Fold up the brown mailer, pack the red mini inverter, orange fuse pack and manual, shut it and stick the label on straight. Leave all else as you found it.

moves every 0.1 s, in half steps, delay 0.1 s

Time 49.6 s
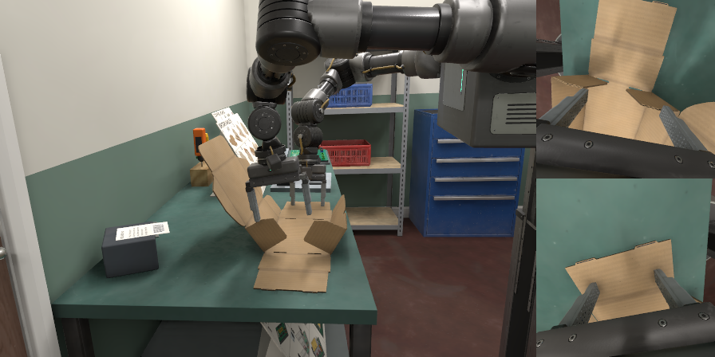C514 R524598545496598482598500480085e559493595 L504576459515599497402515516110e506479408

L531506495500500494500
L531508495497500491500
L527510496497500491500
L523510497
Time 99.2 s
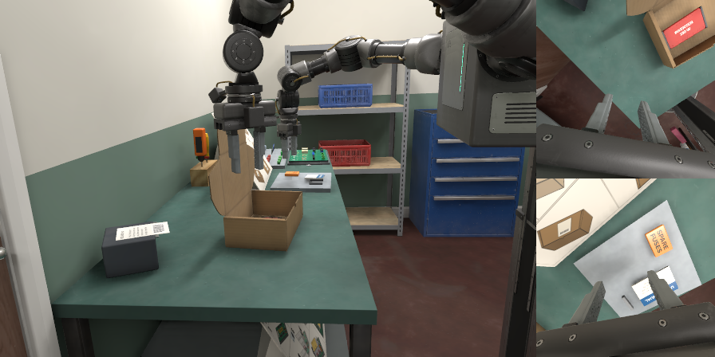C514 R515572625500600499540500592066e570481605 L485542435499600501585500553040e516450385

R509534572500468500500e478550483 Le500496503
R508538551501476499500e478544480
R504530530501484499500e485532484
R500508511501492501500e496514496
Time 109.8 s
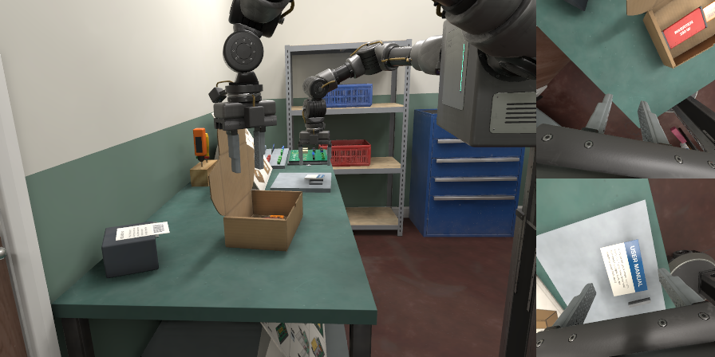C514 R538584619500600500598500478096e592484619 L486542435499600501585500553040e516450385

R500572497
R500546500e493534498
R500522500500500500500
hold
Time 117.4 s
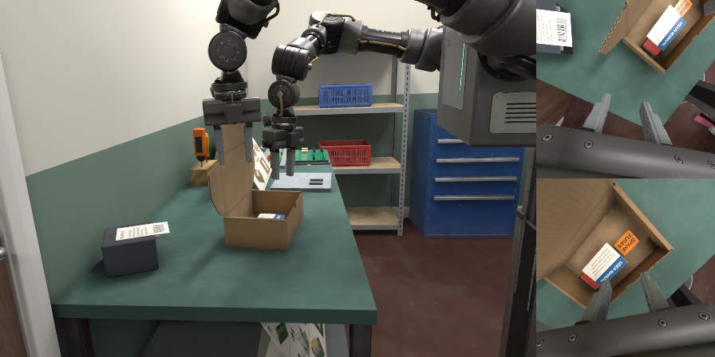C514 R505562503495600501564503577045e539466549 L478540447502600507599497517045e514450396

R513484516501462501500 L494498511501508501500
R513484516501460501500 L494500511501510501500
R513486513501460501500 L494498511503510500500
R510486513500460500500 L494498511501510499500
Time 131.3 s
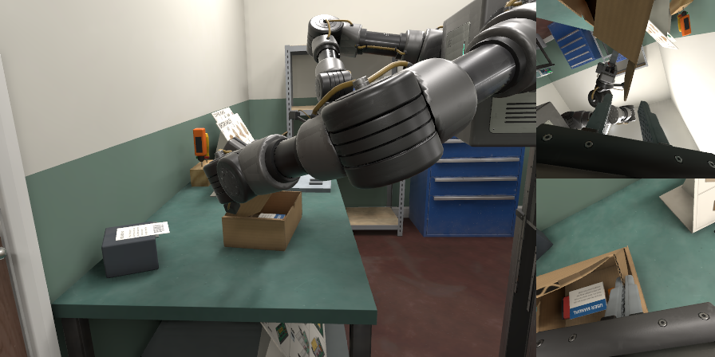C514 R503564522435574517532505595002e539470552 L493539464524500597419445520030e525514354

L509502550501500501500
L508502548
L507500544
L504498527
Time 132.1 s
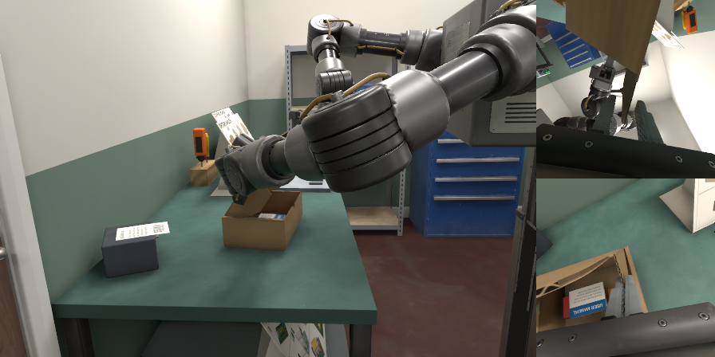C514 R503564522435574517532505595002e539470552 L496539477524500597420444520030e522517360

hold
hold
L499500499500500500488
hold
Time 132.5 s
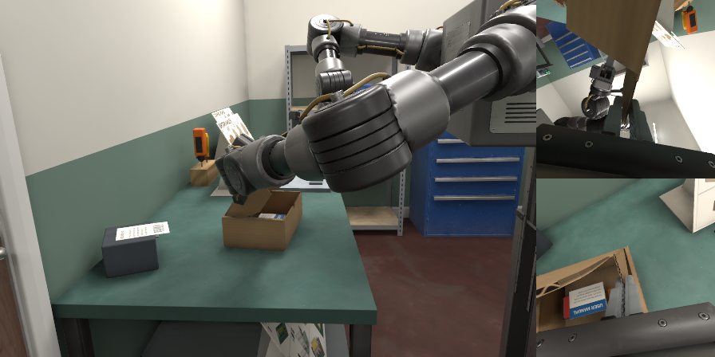C514 R503564522435574517532505595002e539470552 L495539477524500597420444520003e522517360

L500500500
hold
R501500499500500500516
hold
L500500500500500500500
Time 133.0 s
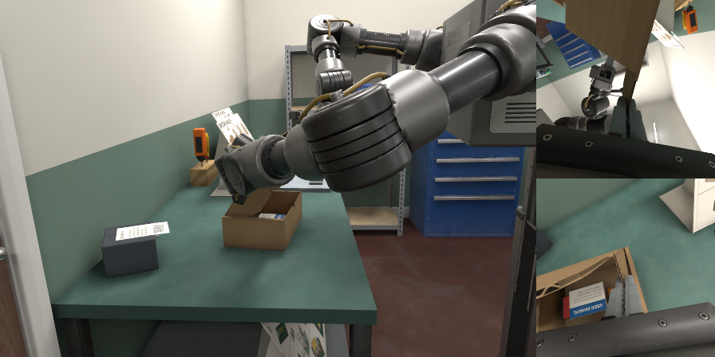C514 R503564522435574518532505595007e539470552 L495539477524500597420444520002e522517361

hold
R503496500499502501532
R524474502497504500500e506454480
R544452510496510496500e515422472
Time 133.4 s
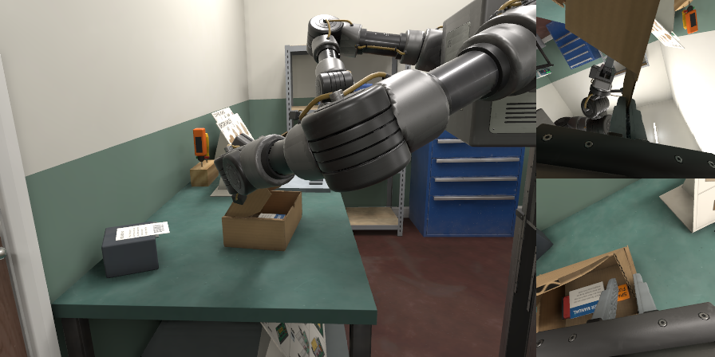C514 R504563522435574517532506594039e539466550 L495539477524500597420444520002e522517360

R542458534492520491500
R529478558487530490500
R522490571483534488500
R519488568483534488537
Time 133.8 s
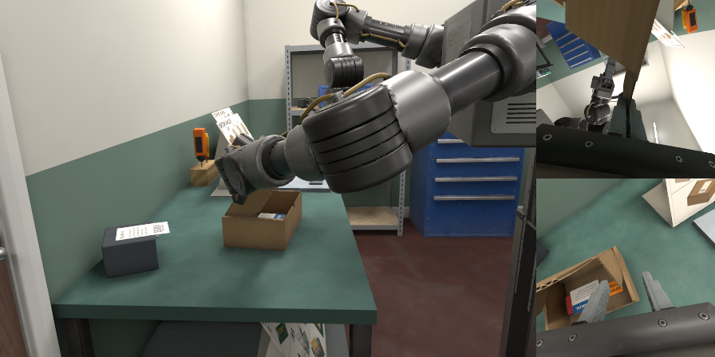C514 R513556532444580522550512586050e544457558 L495539477524500597420444520002e522517361

R515484550483534488500
R511480528485536487500 L503502500500500503500
R503476506485536487500 L509508497504500516500
R497472489486534489500 L514514497508500528500
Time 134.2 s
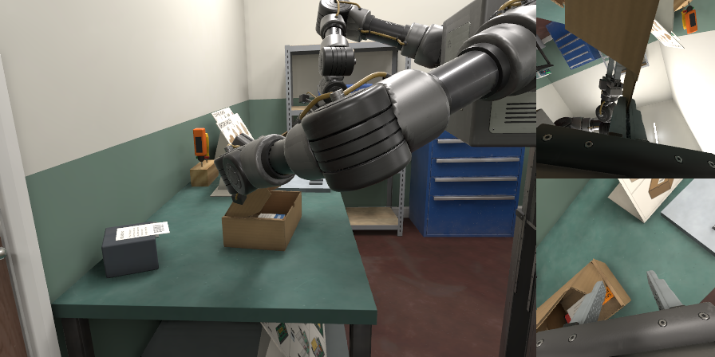C514 R515552538457587525571516568086e549453567 L496539477524500597422440519002e522517360

R495468477485534490500e507470485 L517518495509500535500
R495470474483534488500 L517518495509500538500
R493470473483534488500 L516518496509500538500
R493470473485534487500 L514520497509502538500
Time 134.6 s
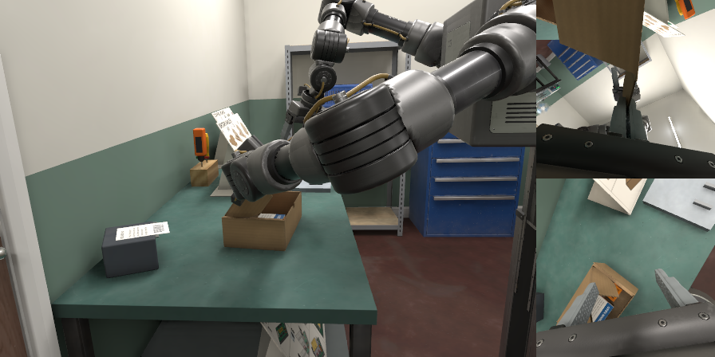C514 R514546534469592524585516549087e551447565 L499542476524500597438423515002e523517359

R492468472485534487500 L513520496509502541500
R492470472483534488500 L513522496509500541500e499498501
R492474469483534488500e505476479 L511522497511500540500e499498501
R489480463485534490500e502478467 L509522497511500540500
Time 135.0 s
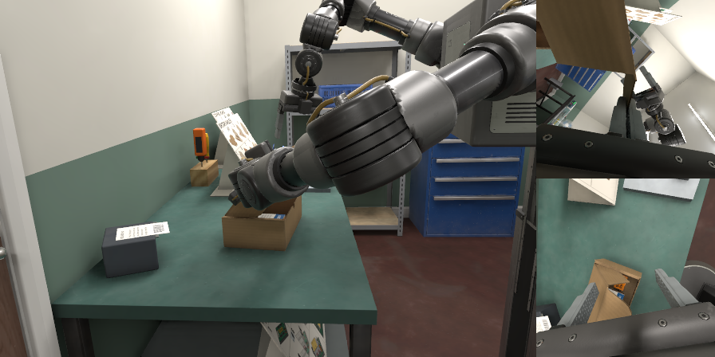C514 R512539527484597517597512521087e551444562 L503547475524500597465407508002e523517358

R485494450486534489500e489500463 L509522497509502538500
R480514436485532490500e474526459 L507522499509502538500
R470534420485530490500e464542449 L504522499511500540500
R466548410485530490500e458556434 L504524499509500541500
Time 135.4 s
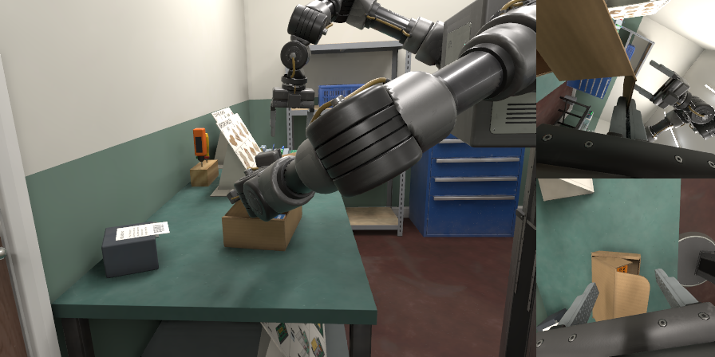C514 R509539517494599511600507499087e546448553 L504550475524500597489401502002e523518359

R466554405485530490500 L504524499509500538500
R469554410486528491495 L503524500509500538500
R478554437492520494500 L501524499509500538500
R489556469496510499500 L500522500509500538500
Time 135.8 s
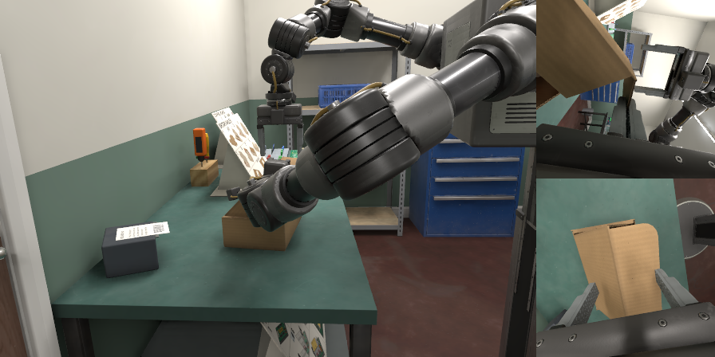C514 R502551498502600501598498478087e539461539 L506555475524500597517402495002e523519360

R496558490 L500524500509500538500
R499554499 L499522501509500538500
R500534500 L497522500511500540500
L497514503511500537500
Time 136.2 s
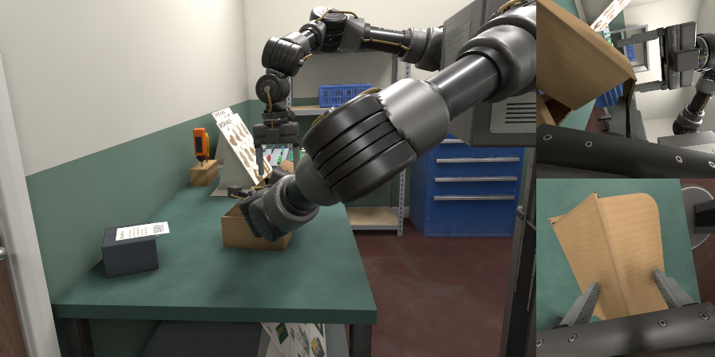C514 R501561495503600500597497476083e537468538 L506560474525500597543411489002e522521362

L497508503507500524500
hold
hold
R501498501500500500500
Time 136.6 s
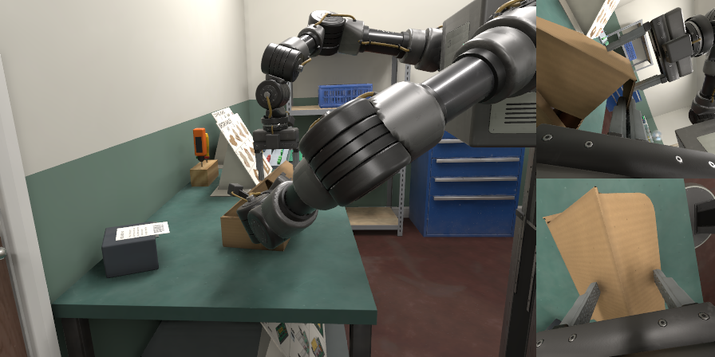C514 R501562495503600500597497476082e537468538 L505562474525500597555418485002e522521363

hold
hold
hold
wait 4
R501500501 L501498501501500501512
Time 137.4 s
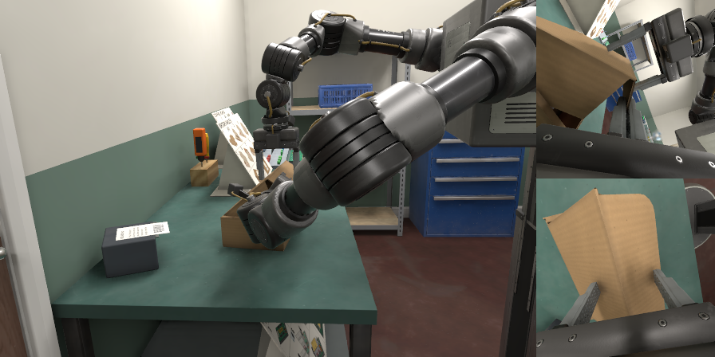C514 R501562495503600500597497476082e537468538 L505562474525500597555418486002e522521363

hold
L501500501
hold
hold
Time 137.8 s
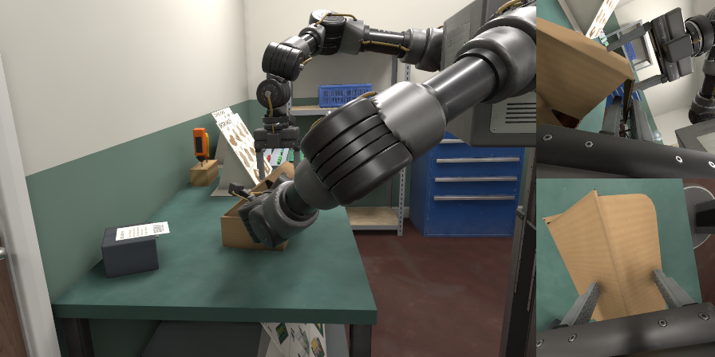C514 R502562495503600500597497476083e537468538 L506562474525499597556418485014e522521363

hold
L495500486
L489500460
L484500446499496499521
L479500447500492497500
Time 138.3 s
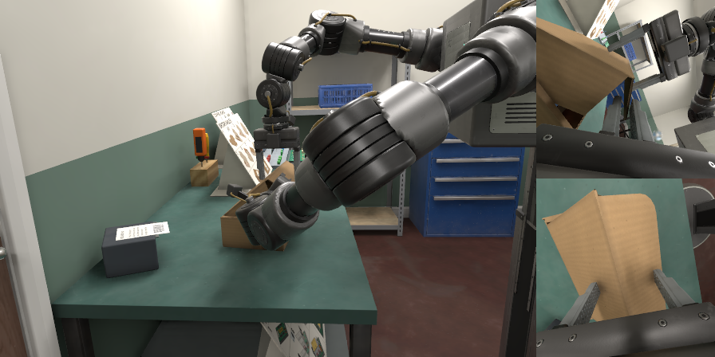C514 R502562495503600500597497476083e537468538 L503562468524500597556418486014e524520359

R497504503501500507495 L475498463503486494500
R497510503504500516500 L469498480507476490500
R497514503505500523490 L465498492509470489500e521524485
R497516503507500527500e501494504 L463500497507466487500e520524489
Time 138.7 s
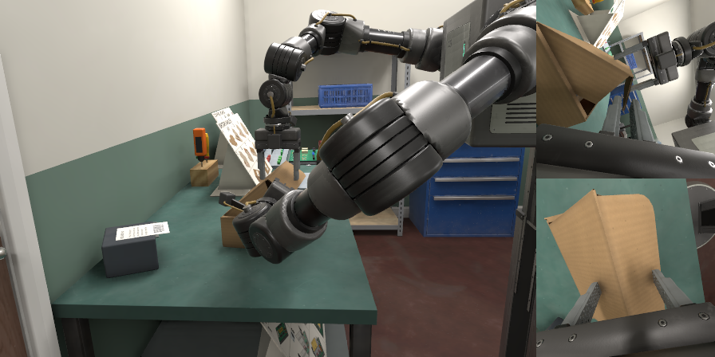C514 R502563495497600501597504476074e537468540 L498561462511496599553416490014e529523354

R496514501507500527494 L462498498509466486500
R496514501507500527500 L462498498509466486500
R496514501507500527495 L460498497509464486500
R494514503507500527500 L460498497509464486500
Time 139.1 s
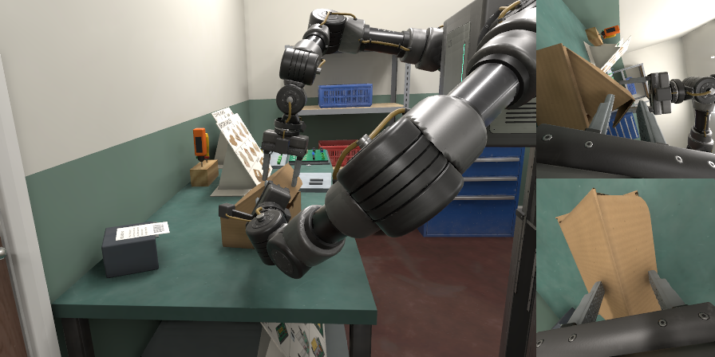C514 R501565495478597506594523476065e537467539 L490561462486490599546411498035e533529352

R494514503507500524494 L460502494509464486500
R494514503507500524495 L462504495509464486500
R496510501505500520500 L459506495507464487500
R496506501 L458510497507466487500
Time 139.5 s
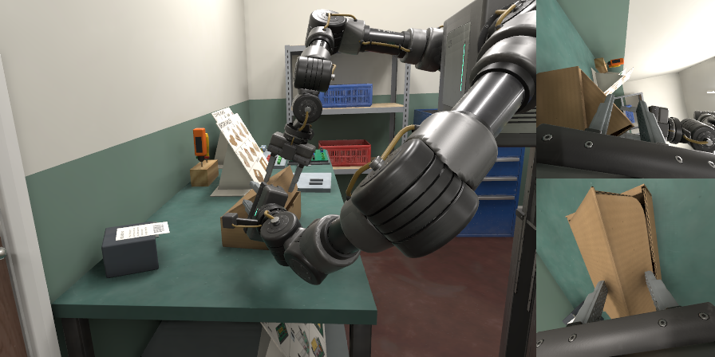C514 R501568496461592510589540477059e537469536 L482561461460487591537407503035e536535353

L456512495509466486500
L453516495509464486500
L453520495507464485500e501532533
L453522495507464485500
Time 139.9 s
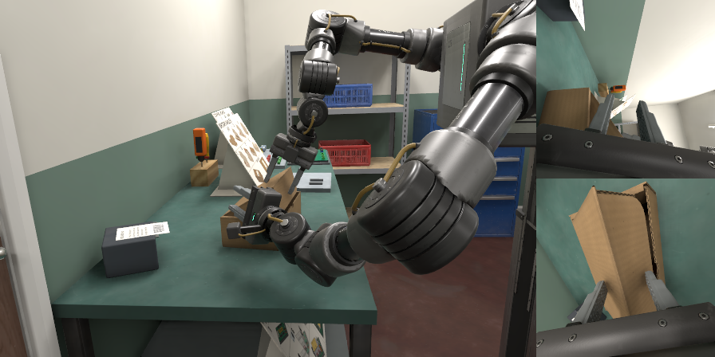C514 R500568496459591511588542478059e537469536 L473564460438488577526404505035e538542358

L453524495507464487500
L452530497507464487500
L451532495507466487500
L451532495509466486500
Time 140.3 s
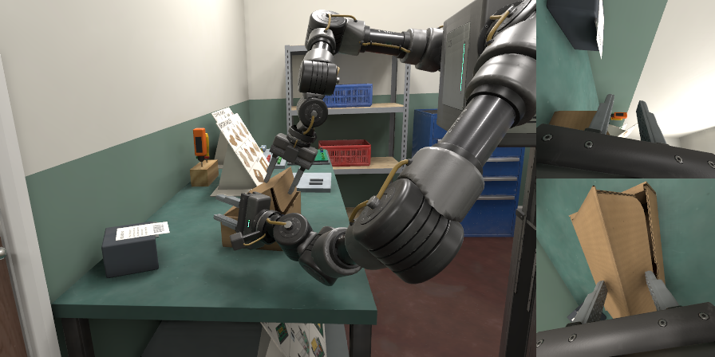C514 R500568496459591511588542478059e537469536 L461570458418491556514401505035e539550368

L452532494509464486500
L452532494509464486500
L446534499507468487500
L433534506504476490500
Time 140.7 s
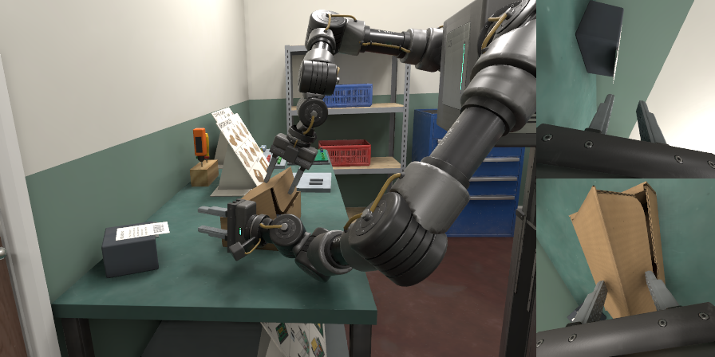C514 R500568496459591511588542478059e537469536 L453576457407497536504400501035e540557381

L442526509502486493500
L469512505
R500500500500500500500 L497502497500500500500
R500500500
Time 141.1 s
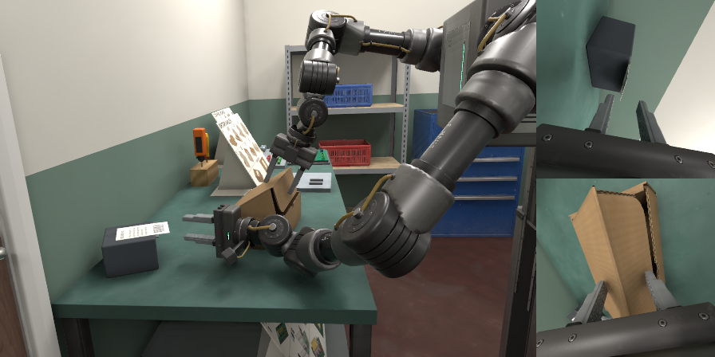C514 R500568496459591511588542478059e537469536 L446579458404499529501400500035e539558386

hold
hold
hold
L494502503497498491500
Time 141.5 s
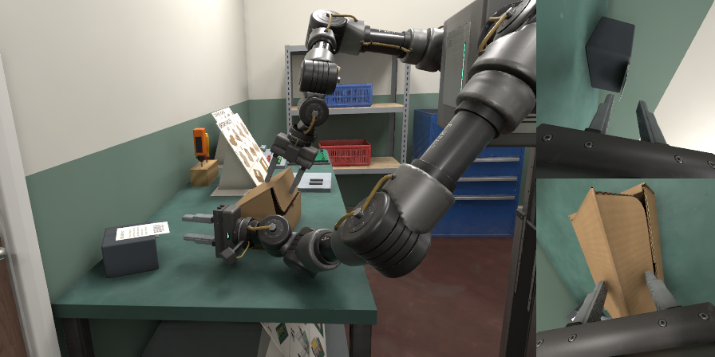C514 R501568495460591511588542478059e537469536 L446579458404499529502400500035e539558387

L489502503495498483500
L487498504495498480500
L489498503495498480500
hold
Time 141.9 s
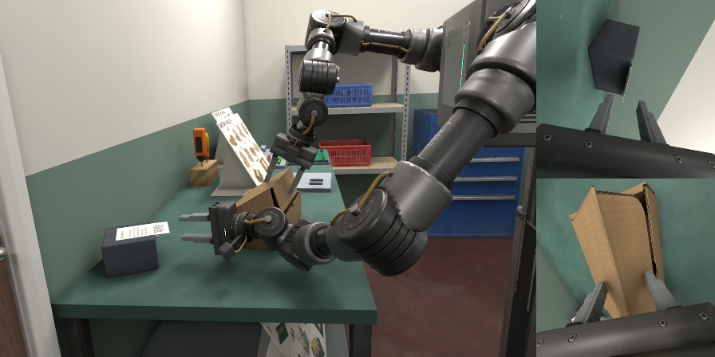C514 R501568496460591511588542478059e537469536 L444579458404510527490401503035e536555384

L497500500499500496500
hold
L499500501
hold
hold
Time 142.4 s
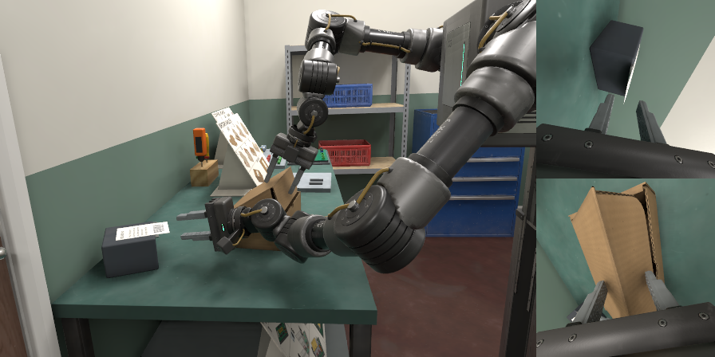C514 R501568495460591511588542478059e537469536 L443579459405514527487401504035e536554384

hold
L499502501
hold
L499500501
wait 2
R494512500501500510500
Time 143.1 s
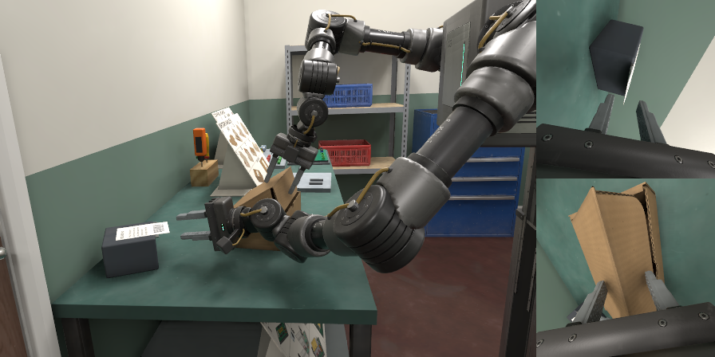C514 R501568495460591511588542478059e537469536 L443579459405514527487401504035e536554384

R493524498504500518503
R497530497504500521500
R500526497504500516507
R504514499500500497500
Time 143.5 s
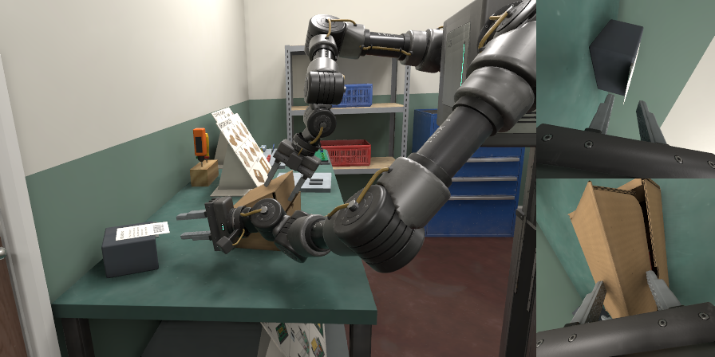C514 R500573495449585513582552479067e536473532 L443579459405514527487401504035e535554384

R506504500496500479503
R507500499492500469500
R507500499491500465500
R510502499492500466500
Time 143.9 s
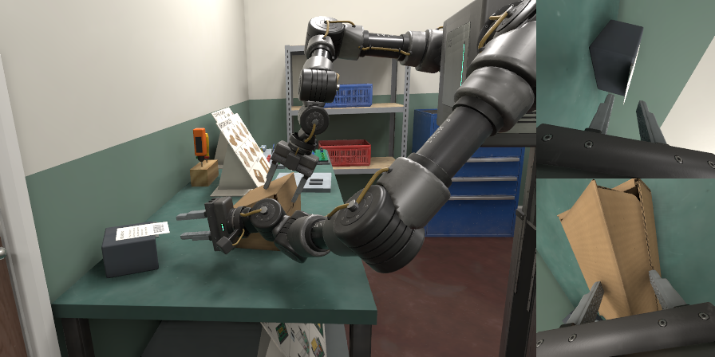C514 R502573495466593509591536477070e536473537 L443579459405514527487401504035e535554384

R511506497492500469500e501500516
R513514496492500472500
R511518497493500473500
R509524497495500477500
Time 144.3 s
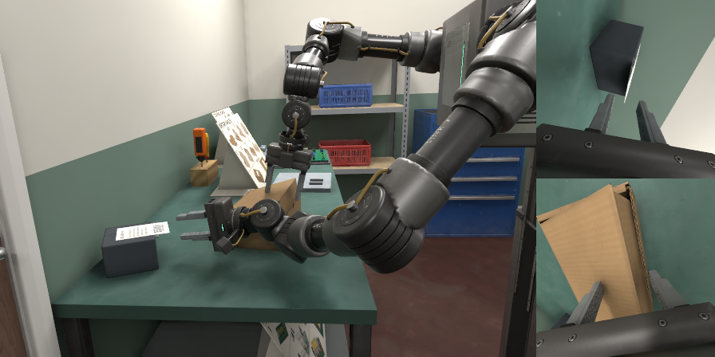C514 R503574494485599504596516475070e536474539 L443579459405514527487401504035e535554384

R507526499495500480500
R504526499495500486500
R503520500497498489460
R500492506500494494500
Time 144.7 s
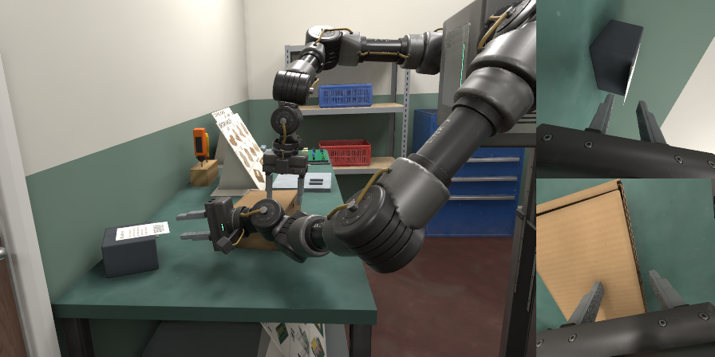C514 R504579494496600501597504476062e536479539 L443579459405514527487401504035e535554384

R497462514500486497500
R493460524500476500500
R491478534500466500500
R490490538501462499500
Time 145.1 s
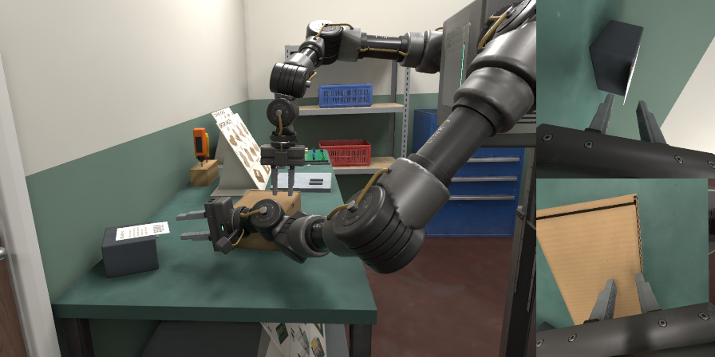C514 R503573499496600500600504492030e537473542 L443579459405514527487401504035e535554384

R487492538501464499500
R487492535500464500500e505480517
R488492537500464500500e507478518
R490490538501462499500
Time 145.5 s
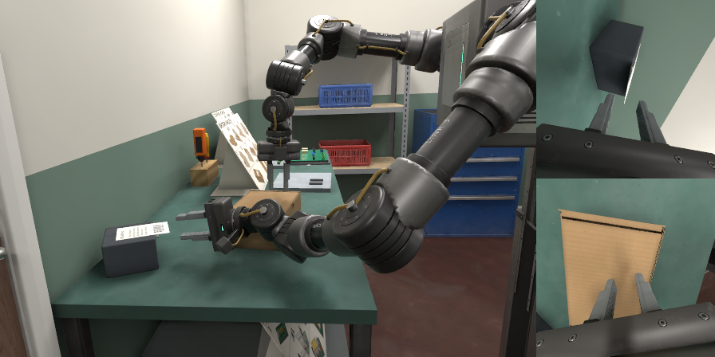C514 R500571508497600500597503522030e538469546 L443579459405514527487401504035e535554384

R490490538501462499500
R488492537499462499500
R488492537500464500500
R488490537500464500500e504500524
